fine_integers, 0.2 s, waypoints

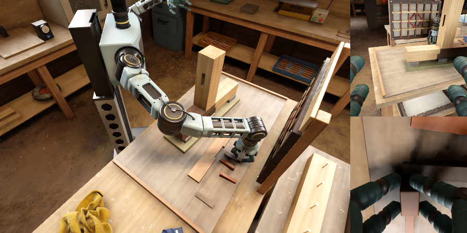R 526 -492 33, 7 7 -99, -75 66 0, 7, tips 19 -15 130, 19 9 127, -19 18 130, -19 -16 130. L 378 386 350, 40 -91 -13, -91 -41 3, 95, tips 19 56 131, 19 -55 131, -19 -55 131, -19 55 131. Base. Camera 170 -902 807, 8 66 -75, 99 -13 0
52557,-49165,3338,-12528,27789,609,724,1856,-1487,12954,1857,857,12724,-1857,1827,13039,-1857,-1596,13029,37825,38638,34954,16371,-10290,14062,9506,1864,5583,13065,1857,-5543,13108,-1857,-5544,13108,-1857,5541,13105,0,0,0

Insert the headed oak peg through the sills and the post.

52560,-49240,4171,-12509,27802,591,0,1856,613,11854,1857,-1543,11224,-1857,-1773,11039,-1857,1804,11029,37855,38584,34966,16370,-10291,14061,9557,1863,5601,13062,1857,-5579,13100,-1857,-5595,13101,-1857,5573,13099,-6,-3,3
